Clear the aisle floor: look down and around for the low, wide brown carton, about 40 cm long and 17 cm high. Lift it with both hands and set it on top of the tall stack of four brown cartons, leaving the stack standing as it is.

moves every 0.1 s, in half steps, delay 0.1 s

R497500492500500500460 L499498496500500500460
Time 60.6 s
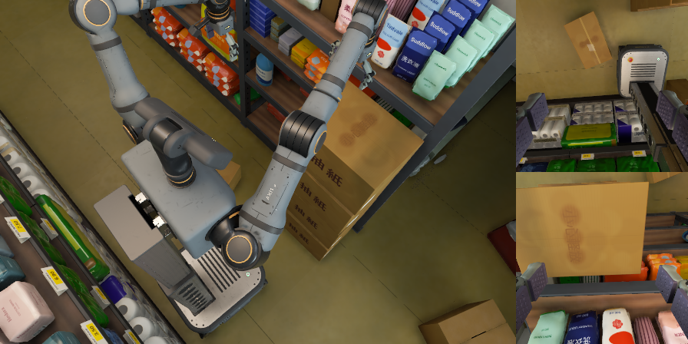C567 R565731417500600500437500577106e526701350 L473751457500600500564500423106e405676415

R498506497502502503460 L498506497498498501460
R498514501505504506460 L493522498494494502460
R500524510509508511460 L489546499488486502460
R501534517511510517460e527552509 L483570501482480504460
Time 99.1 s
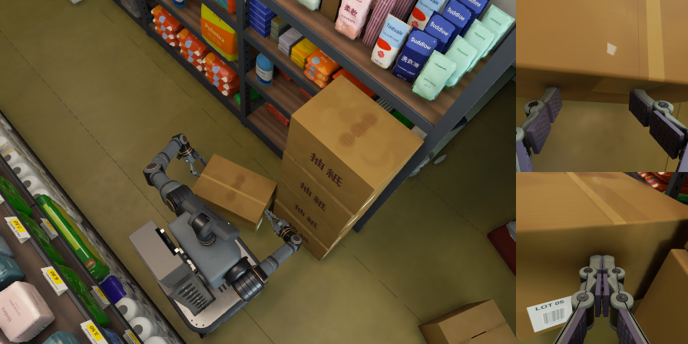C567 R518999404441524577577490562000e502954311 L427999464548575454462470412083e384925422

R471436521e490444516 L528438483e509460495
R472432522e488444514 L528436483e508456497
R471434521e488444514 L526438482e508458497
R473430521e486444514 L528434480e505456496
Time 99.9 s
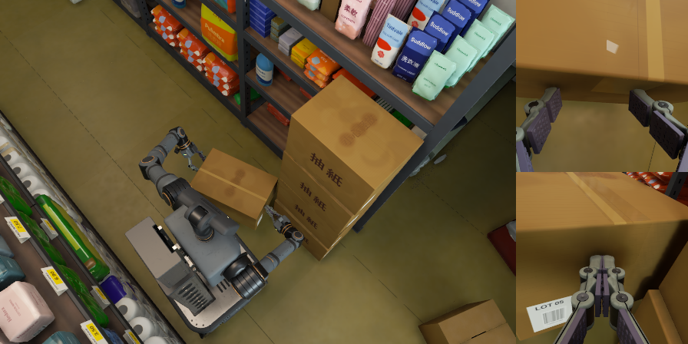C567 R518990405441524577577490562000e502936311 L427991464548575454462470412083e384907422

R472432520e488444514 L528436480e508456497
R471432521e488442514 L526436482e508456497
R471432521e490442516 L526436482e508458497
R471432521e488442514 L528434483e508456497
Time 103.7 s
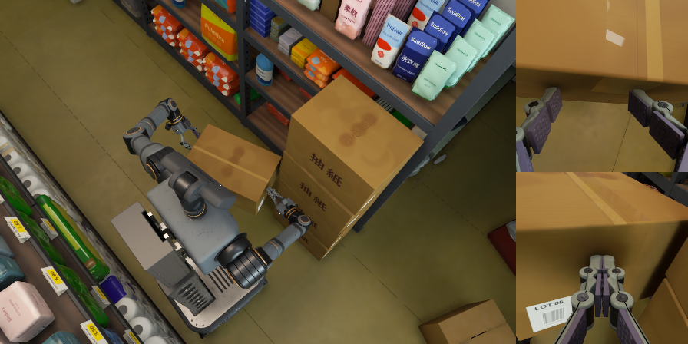C567 R518927405441524577577490562000e503870311 L428928464548575454462470412083e386842422

R471426518e484444512 L528428480e503452498
R472430520e487444516 L527434479e508456497
R472432520e490444516 L528436480e508458497
R472434520e490444516 L527436479e508458497
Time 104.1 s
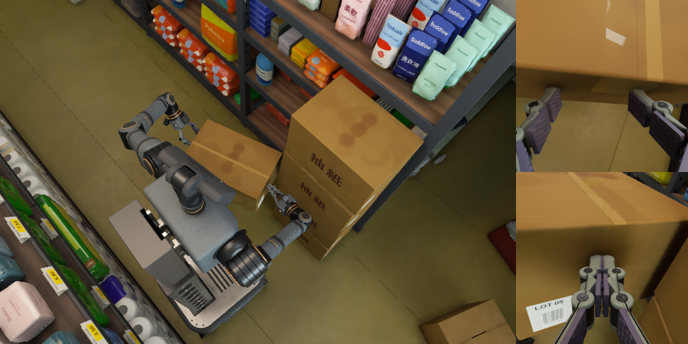C567 R518917405441524577577490562000e502862310 L428918464548575454462470412083e384832422

R471432518e488444514 L528436480e508458497
R471434518e490444516 L527436479e510458497
R471432518e490442516 L528436480e510458497
R472432520e490442516 L527434479e508456497
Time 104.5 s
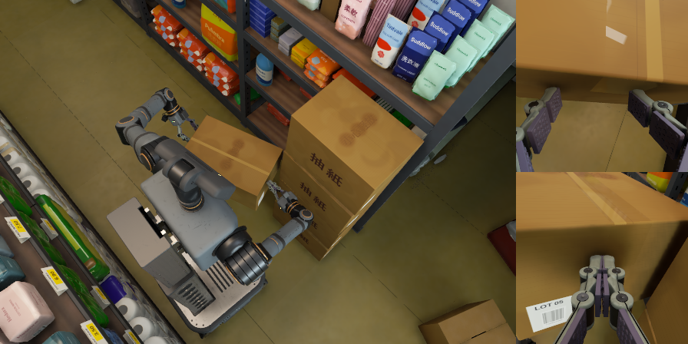C567 R518908405441524577577490562000e502853310 L428909464548575454462470412083e384823422

R472432520e490442516 L528434480e509458498
R472434520e490444516 L528436480e510458497
R472434517e490444516 L528438480e510460497
R472432517e488444514 L527436479e508458497
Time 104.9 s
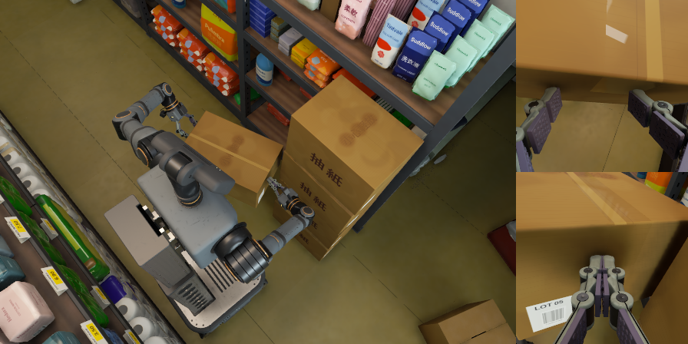C567 R518899405441524577577490562000e502844311 L428900464548575454463470412083e384814422

R472432517e488444514 L528436478e508458497
R471432518e490444516 L527436479e508458497
R471434518e490444516 L527436479e510460497
R471434518e491444517 L528436480e510460497
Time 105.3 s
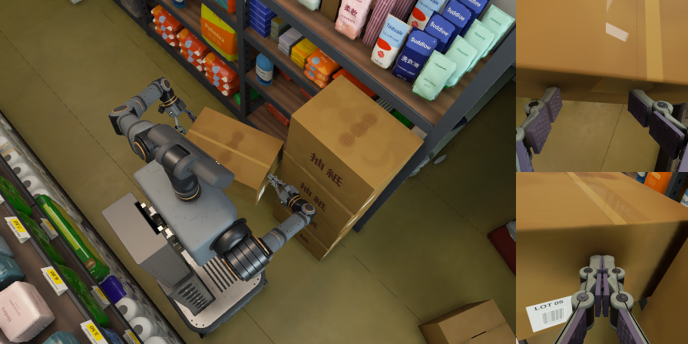C567 R518890405441524577577490562000e501835310 L428891464548575454462470412083e384805422

R472436517e491444517 L528438480e510460497
R474432518e490444516 L528436478e508458497
R472432517e490444516 L528436478e508458497
R472432517e490442516 L527436479e510458497
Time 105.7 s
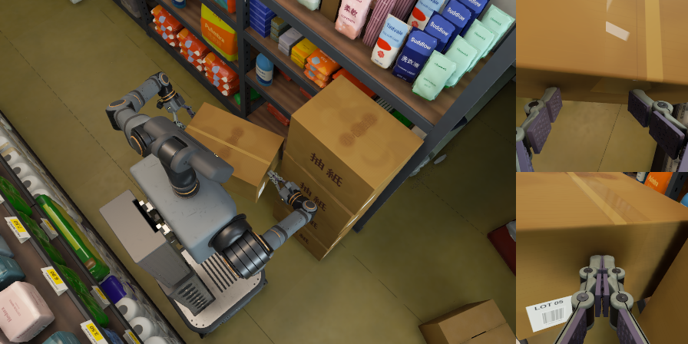C567 R518881405441524577577490563000e502826310 L428882464548575454462470412083e384797422

R471432518e490442516 L527434479e510458497
R471432518e490442516 L527434479e509456498
R472434520e491442517 L527436479e510458497
R472434517e490442516 L527436479e510458497
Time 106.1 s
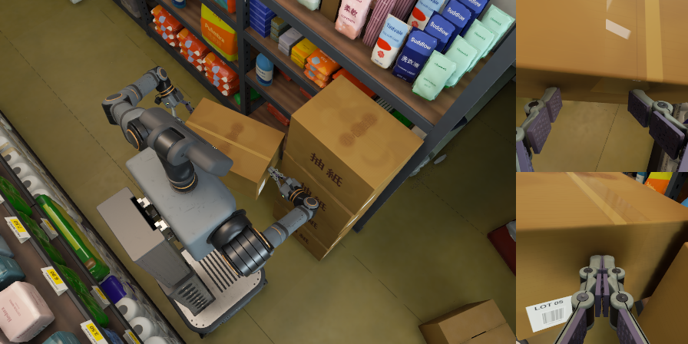C567 R518872405441524577577490562000e502817310 L428873464548575454463470412083e384787422

R472434517e490442516 L528436478e510460497
R472430517e488444514 L529432479e509456498
R472432517e490444516 L528434478e509458498
R471434518e490444516 L527436479e510460497
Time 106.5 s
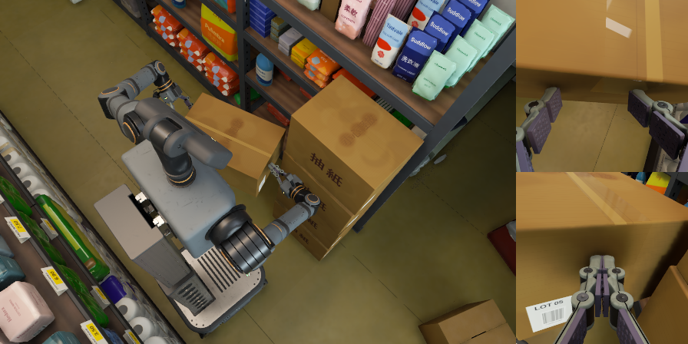C567 R518863405441524577577490562000e502808310 L428864464548575454463470412083e384778422

R471434518e491444517 L527438479e510460497
R471432518e490444516 L527436479e510460497
R472432517e490444516 L528436478e510458497
R472432517e490444516 L528436478e510458497
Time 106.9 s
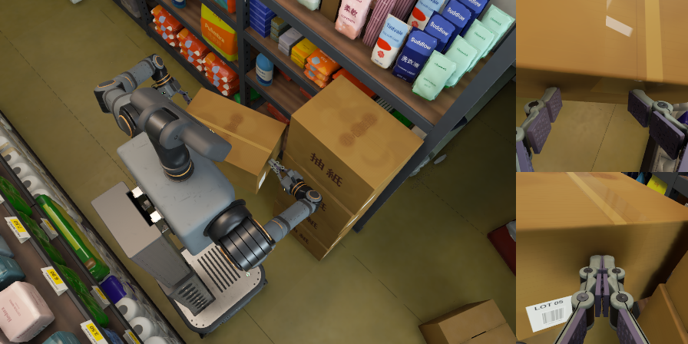C567 R518854405441524577577490562000e502799310 L428855464548575454463470412083e384770422

R471434515e490444516 L528436478e510460497
R472436517e491444517 L528438478e513462497
R472442517e495442519 L527444479e518466496
R472450517e499446521 L527454479e520474497
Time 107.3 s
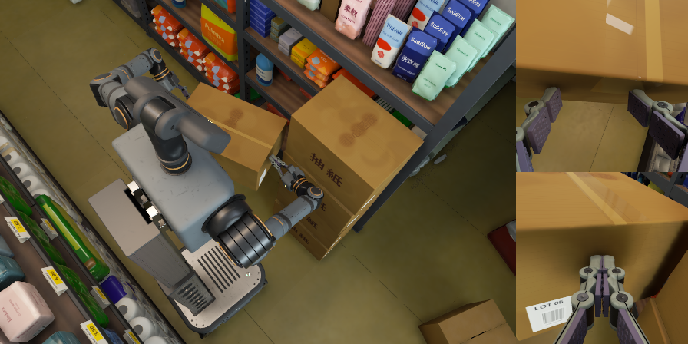C567 R518845405441524577577490562000e502790310 L428846464548575454462470412083e384761422

R472460517e496458521 L527462479e518482496
R472468517e494472518 L527472479e513492497
L528478478
hold
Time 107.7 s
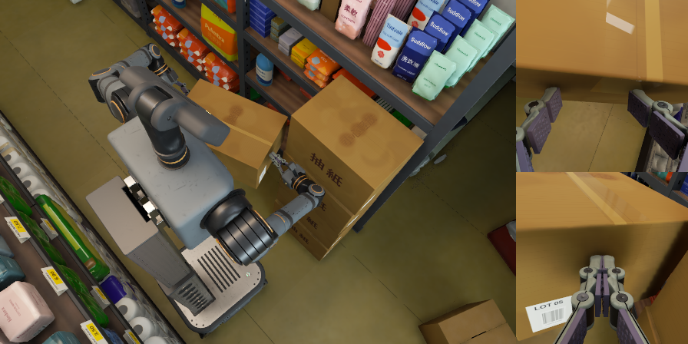C567 R518840405441524577577490562000e503783311 L428841464548575454462470412083e386755421

hold
hold
R463486509507500505500 L520490474
R454488500508500507500 L514490469497506490500
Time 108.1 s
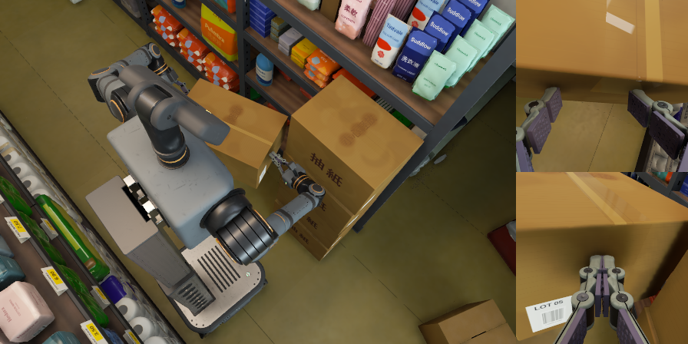C567 R518840405441524577577490562000e503783311 L428841464548575454463470412083e386755421

R438490483513502510500 L503492459494508489500
R423490467516504513500 L493490449493510488500
R409484447522508518500 L490482442492514486500
R405472432526512520500 L493472439492518483500
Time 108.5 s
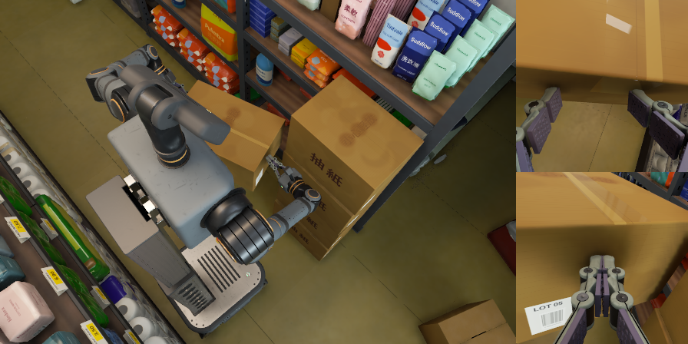C567 R513840401442520579579490561000e498784307 L425841462548574453460470413083e384754421

R417450425532516521500 L516448446489524483500
R437428427532520518500 L542428459489526483500
R461408441532522515500 L571408474489528483500
R482398455530524512500 L587398484489528483500
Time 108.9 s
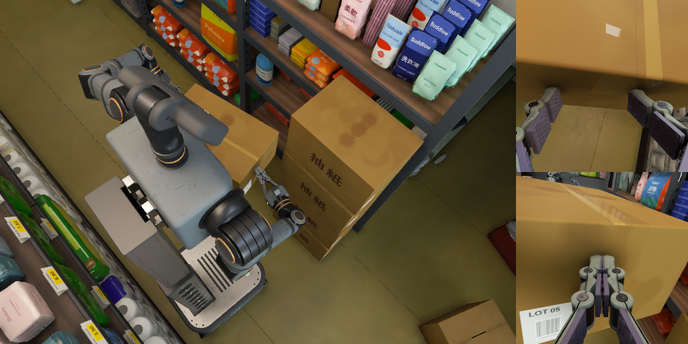C567 R503835386448502585585489552000e485785293 L422836457547570446451470418083e380750421

R495392468527522509500 L595392488490526485500
R499386473525522506500 L594388489490526485500
R499380476525518506500 L587384484492524486500
R496376475527518504500 L581380479490524487500
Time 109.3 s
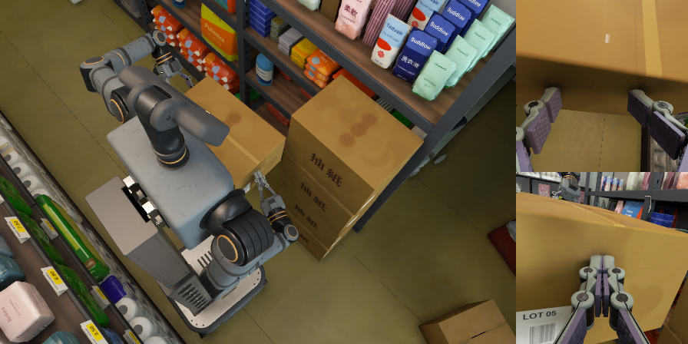C567 R503821377460489591591487539000e474782280 L434820459543566438440470426084e382746425

R494372477527516504500 L575378476490522487500
R495370478528516503500 L570376472490522487500
R497368480528514503500 L566374471490522487500
R498368481527512502500 L562374469490520490500
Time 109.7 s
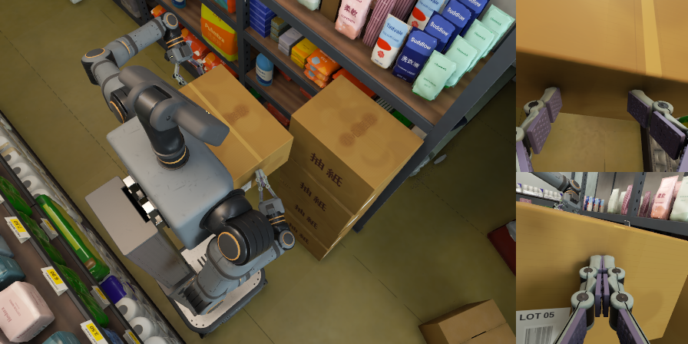C567 R504803370470479593595485528000e466777270 L445801460539562432432470433084e384742430

R500368484524510501500 L561372467490520490500
R506368488524508501500 L558372467490518490500
R516368495524504499500 L558372467
R527368502524502499500 L556374468491512489500
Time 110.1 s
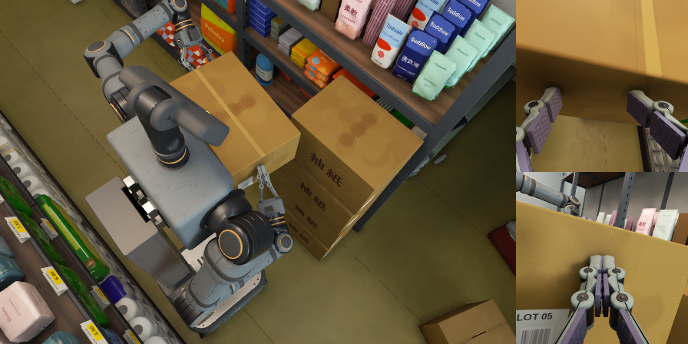C567 R506783365476469592597483519000e461771263 L454782460536559428427470439083e387739434

R541372513522496498500 L556378471491506489500
R556380522519492498500 L553386473491502489500
R572396532515488496500 L557402475493500491500
R587412538510488497500 L565422476493498491500
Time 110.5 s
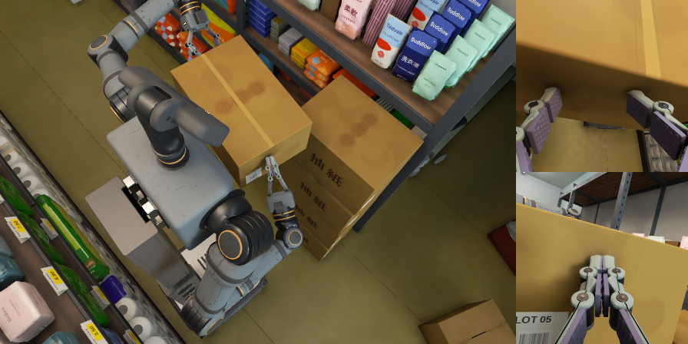C567 R513765365475461589596480519000e469773259 L462763460538557427427471438083e390737437

R599434544506488498500 L575444479493498491500
R604454548502490499500 L583464480494496489500
R607472548499492498500 L586482480495498491500
R605484549497492500500 L591494479497498490500
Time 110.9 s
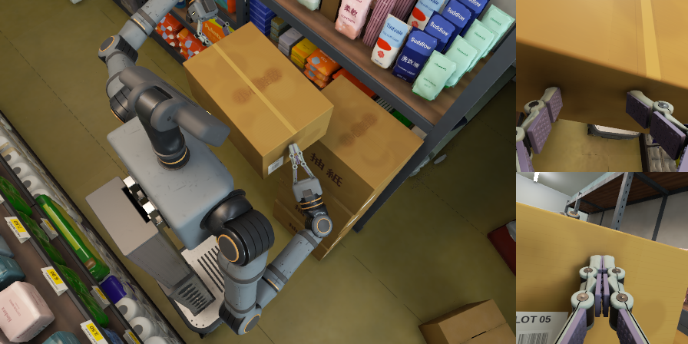C567 R531756370468460586594478525000e493779261 L473753461545556430432471433083e398741438

R604490545493494501500 L595502478497500490500
R605492542490494500500 L598504476498500488500
R608492537490496500500 L606504472498502491500
R609490531490498500500 L612500467500504490500
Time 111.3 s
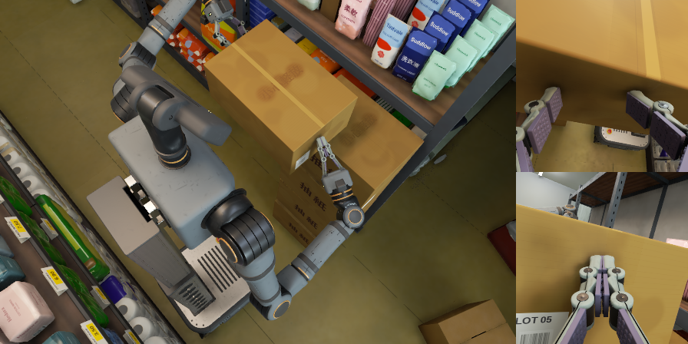C567 R551757376464465586593478530000e512780270 L487755463550555433437471428083e410748439

R610486523488500502500 L618496462500504490506
R609482515487500500500 L624492457500506490505
R607478507486502501500 L628486452501508492500
R607474499486504501500 L631482447
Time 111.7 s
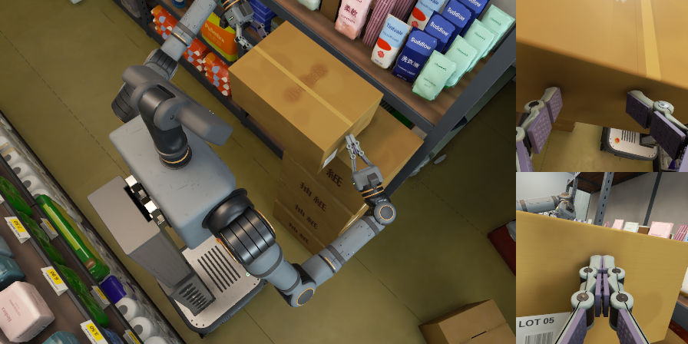C567 R572758378462474589592480533000e528776277 L504757462553555436440472425083e426753437

R603474492486506501500 L632480441502510493500
R598474486486506501500 L631480437502512493500
R593474479486508501500 L629482431502512493500
R590474475485508504500 L626482428501512494500
